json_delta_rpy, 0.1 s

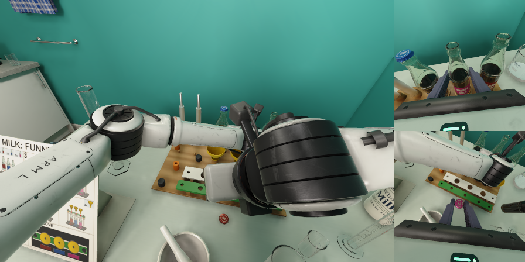R 378 -6 199, 47 15 -87, 31 -95 1, 28. L 705 -60 116, 85 -4 -53, -5 -100 -1, 58. Base. Head 12 38. Camera 155 18 523, 77 16 -62, 21 -98 0

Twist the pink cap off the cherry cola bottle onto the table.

{"right": {"position": {"x": 3.6, "y": 12.6, "z": -22.9}, "rotation": {"roll": 0.0, "pitch": -0.1, "yaw": -0.7}, "grip": 0.14}, "left": {"grip": 0.38}}
